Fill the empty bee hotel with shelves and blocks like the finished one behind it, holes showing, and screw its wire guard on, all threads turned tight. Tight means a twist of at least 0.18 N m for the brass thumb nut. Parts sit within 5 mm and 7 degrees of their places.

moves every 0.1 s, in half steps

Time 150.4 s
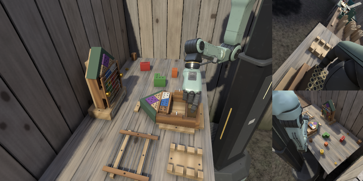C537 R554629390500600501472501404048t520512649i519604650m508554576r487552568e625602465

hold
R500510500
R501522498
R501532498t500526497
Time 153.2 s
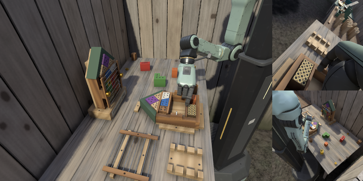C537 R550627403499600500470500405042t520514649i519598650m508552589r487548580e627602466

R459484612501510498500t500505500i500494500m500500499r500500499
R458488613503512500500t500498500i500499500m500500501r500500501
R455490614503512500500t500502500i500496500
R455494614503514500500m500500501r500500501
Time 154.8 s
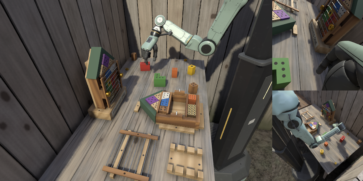C537 R512622499500600499423500436031t520521648i520591650m508552589r487548580e599597483

R457502615502534501500
R457502615503536500500
R456504617503538500500
R456504617502538501500
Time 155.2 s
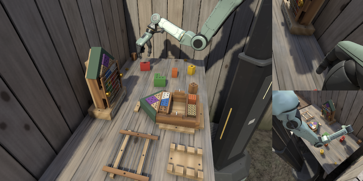C537 R502623527501600499408500461031t520521648i520591650m508552589r487548580e591592493

R457506615503540502500
R457508615503542502500
R457508615502544501500
R457510615502544501500
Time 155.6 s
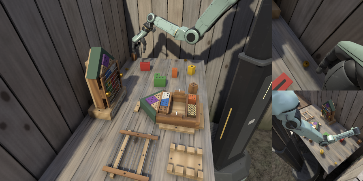C537 R493624549500600499401500487031t520521648i520591650m508552589r487548580e584585504

R456514612503546502500
R459518609504546501500
R462522601504544501500
R465526586503538502500
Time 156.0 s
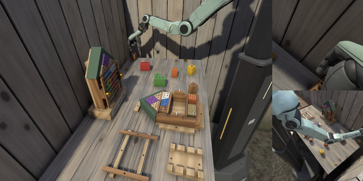C537 R484628573501600499402501520031t520521648i520591650m508552589r487548580e575574514

R471532568503530502500
R481532546503520502500
R490530523504512501500
R498522506
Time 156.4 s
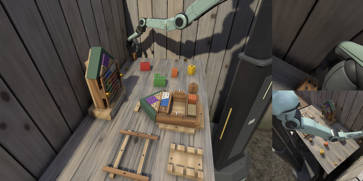C537 R479635587500600499408500540031t520521648i520591650m508552589r487548580e570566520

R498510499502502501500
hold
hold
hold
hold
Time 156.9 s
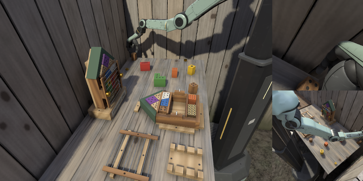C537 R478636587499600500409499540031t520521648i520591650m508552589r487548580e570566520

hold
R498500499
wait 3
R506502502498498499500
R509506504
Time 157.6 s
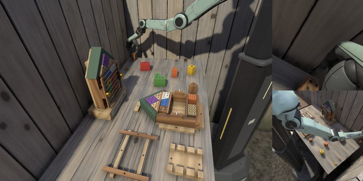C537 R478637587500600500408500540031t520521648i520591650m508552589r487548580e569565520

R506510502
R502512501501500498500
R500516500
R500520500
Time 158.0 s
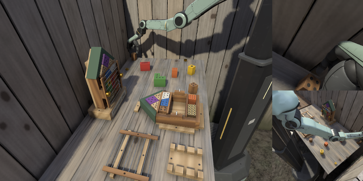C537 R479639587501600500408501540031t520521648i520591650m508552589r487548580e569565521

R501520498
R500516500
R500510500
hold
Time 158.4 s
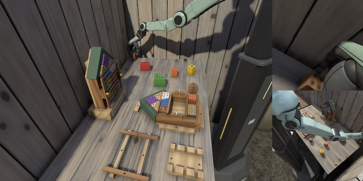C537 R479643587501600500408501540031t520521648i520591650m508552589r487548580e568563522

hold
Rt500502500i500498500
Rt500505500i500495500
Ri500495500
Rt500504500i500495500
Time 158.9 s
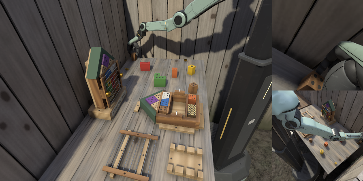C537 R479643587501600500408501540026t520525648i520588650m508552589r487548580e568563522

Rt500503500i500495500
Rt500503500i500495500
Rt499503500i500494500
Rt500504500i500499500
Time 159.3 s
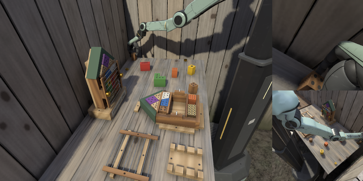C537 R479643587501600500408501540021t520528649i520583650m508552589r487548580e568563522

Rt500504499i500494498
Rt501514497i502485496m500500497r500500497
Rt502522494i504476493m500500496r500500496
Rt502525493i504476492
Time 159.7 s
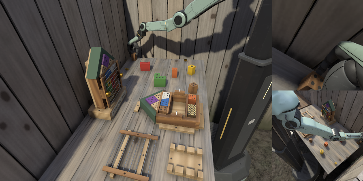C537 R479643587501600500408501540019t520529648i520581650m508552587r487548577e568563522

Ri504476492m500500496r500500496
Rm500500496
Rt503525493m500500496r500500497
Ri503476493m500500496r500501497
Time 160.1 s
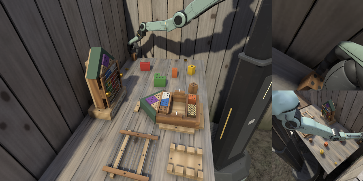C537 R479643587501600500408501540018t519529648i521581650m508552582r487548573e568563522

hold
R500496500m500500496r500501497
R500484500
R501468498m500501497r500501497
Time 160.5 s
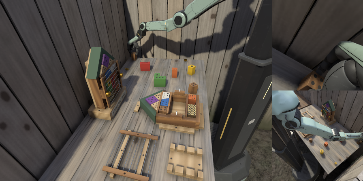C537 R479642587501600500408501540018t520529648i520581650m508553578r487550570e569564521

R504448491500498500500
R507436480500494500500
R515436466500490500500m500501499r500502499
R519444454498488499500
